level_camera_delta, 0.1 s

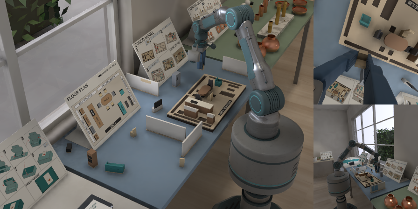R 238 1326 2220, 2 100 -5, -40 -3 -92, 22. Base. Camera 1463, 0 58 81, 100 1 0

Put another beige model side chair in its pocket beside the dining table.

R478507436497505499494 B500500500
